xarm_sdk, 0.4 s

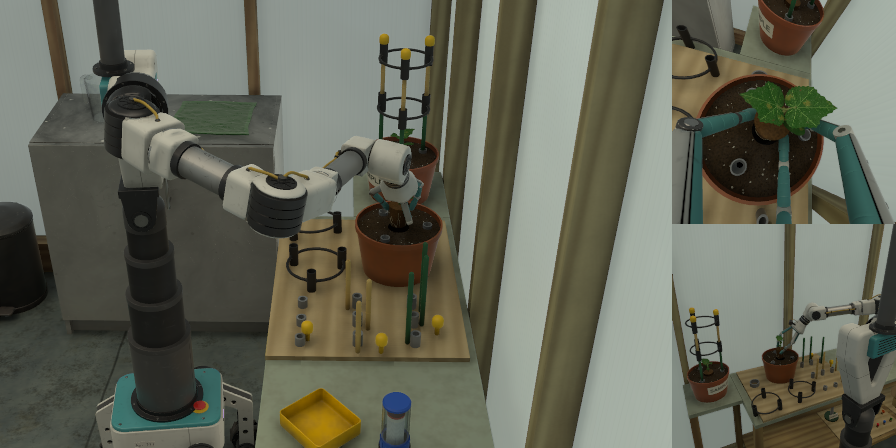R 635 -48 985, 26 57 -78, 90 -45 -3, 37, tips 0 -48 199, 12 7 201, -10 6 200. Base. Camera 255 -1845 2074, 10 85 -52, 99 -11 0
arm.set_servo_cartesian([634.9, -47.7, 984.6, -178.0, -38.4, 62.3])
arm.set_gripper_position(178)
arm.move_thumb(0.0, -48.3, 199.1)
arm.move_index(12.5, 6.5, 200.7)
arm.move_middle(-10.2, 5.7, 199.7)
base.move(0.0, 0.0, 0.0)

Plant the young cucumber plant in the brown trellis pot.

arm.set_servo_cartesian([635.4, -48.0, 961.3, -178.6, -38.6, 62.7])
arm.set_gripper_position(106)
arm.move_thumb(0.0, -42.5, 198.2)
arm.move_index(8.6, 1.6, 198.9)
arm.move_middle(-6.4, 1.7, 198.1)
